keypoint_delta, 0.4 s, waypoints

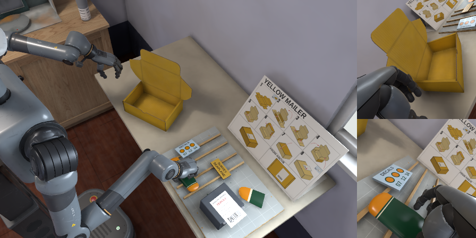R 28 1142 554, 1 100 0, 83 -1 55, 44, tips 17 5 122, 27 86 122, 6 44 75, -13 40 67. L -308 1015 986, 1 100 1, -99 1 -17, 36, tips 16 -20 123, 26 -73 124, 6 -73 124, -15 -73 121. Base. Camera 2019, 0 81 59, 100 0 0

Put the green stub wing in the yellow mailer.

R500506500510500507491500494t500508488i500492488m500500500r500500500 L500500500t500500500i500500500m500500500r500500500 B500500500
